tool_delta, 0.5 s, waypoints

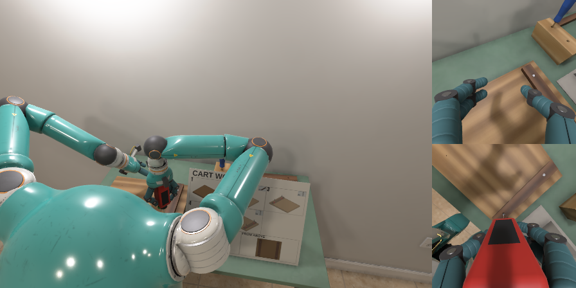R -164 703 616, -1 100 4, 76 -1 65, 35, tips 0 -26 144, 12 27 146, -12 27 146. L -263 748 805, 41 77 50, 78 0 -63, 56, tips 0 37 146, 12 -36 146, -12 -36 146. Base. Camera 886, 2 60 80, 100 -3 0

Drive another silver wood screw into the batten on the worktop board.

R500499504500500500485t500534484i500471490m500471490 L500500500500500500501t500501500i500500500m500500500 B500500500
